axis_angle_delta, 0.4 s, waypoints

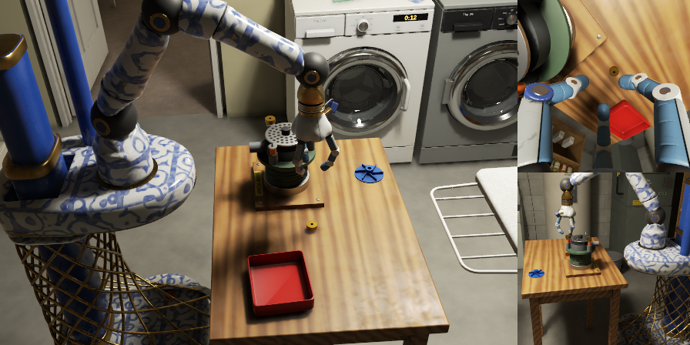R 529 -103 966, 1 0 -100, 35 -94 0, 44, tips 0 -30 147, 26 15 146, -26 15 147. Base. Camera 410 -1197 1784, -1 80 -61, 100 -3 -4

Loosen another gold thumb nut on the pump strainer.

position: 0.4 4.7 3.5; rotation: 0.01 0.01 -1.00 49.7; gripper: 4.4; thumb: 0.0 0.0 0.0; index: 0.0 0.0 0.0
base: 0.0 0.0 0.0
